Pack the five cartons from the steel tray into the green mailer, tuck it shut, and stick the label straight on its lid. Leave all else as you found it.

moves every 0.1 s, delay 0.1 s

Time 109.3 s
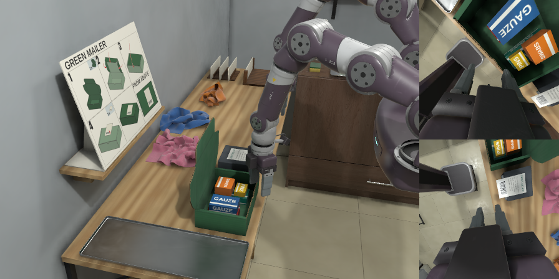C529 R557649567493597475404500529028e594536559 L538684509500600499460501592062e559563489

B497490514
hold
hold
hold
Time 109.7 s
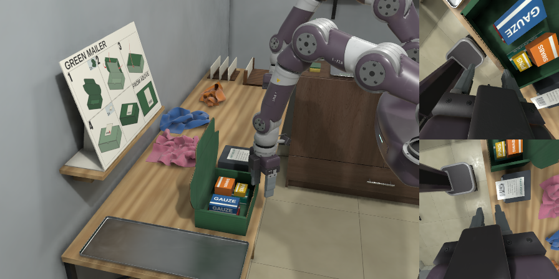C529 R555649567494597475403500524028e592536561 L540684508500600499455501589062e562563489

hold
hold
R492500499500500503500 L496490503501506501500
R479500497499499505500 L489480506501512502495
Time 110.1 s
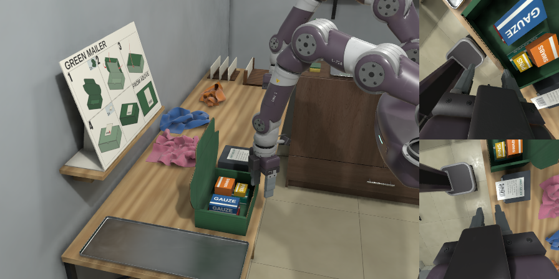C529 R555649567494597475403500525028e593536561 L539684508500600499455501589062e562563489

R464501495499499507500 L481469510501515502500
R452501494499500509500 L475459514501517502489
R446502493497500512500 L472453516501517502500
R443501493497499514500 L472450517500517502483
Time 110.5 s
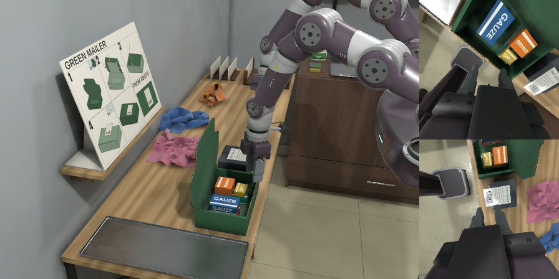C529 R540650566485595473403491524028e587541560 L532671513497600501476498597047e563556487

R443500493497499514500 L472449519500518503500
R446500492496500513500 L472449520501519504482
R456501493497500511500 L471451523502519506500
R469502495498500509500 L471454525503519508495
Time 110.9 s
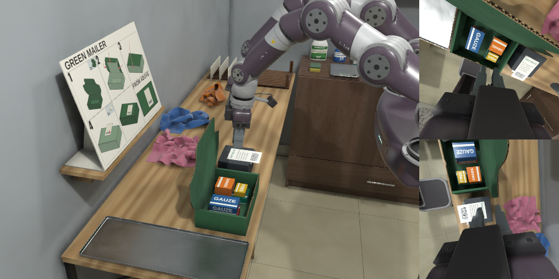C529 R515652563469589468406475524028e580552560 L519649522493600504504497600011e565548484

R484501497 L471461526503519508500
L471469526502518508495
L471480524502517509500
L473490521502515510500
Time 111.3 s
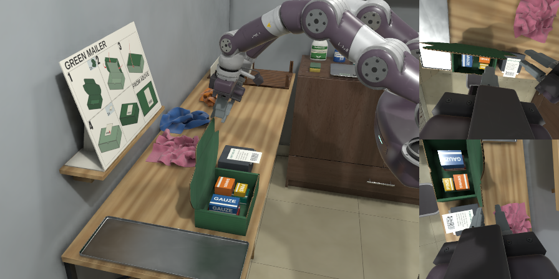C529 R506652562462586466408469524028e577557560 L505632534483598511532495594000e565550485

L478502516503513512500
L485512511503511513500
L493510505502506508500
hold
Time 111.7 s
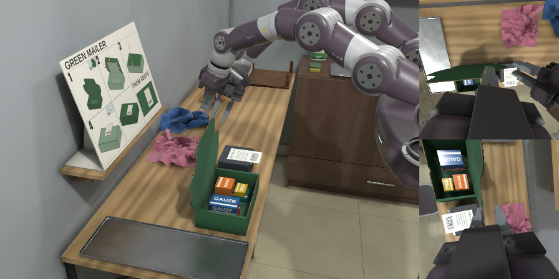C529 R506652562462586466408469524028e577557560 L495632541471594518552500586000e563557487

L501499498501500501500
hold
L502500498
hold
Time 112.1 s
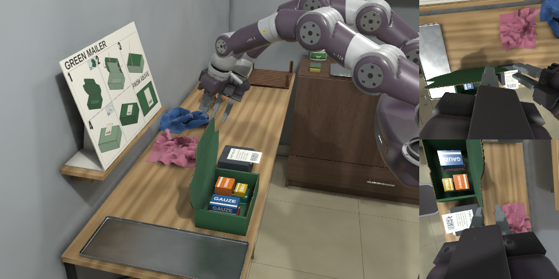C529 R507652562462586466408469524028e577557560 L495632542468593520553500585000e563556487

hold
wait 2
R501499497
hold
hold
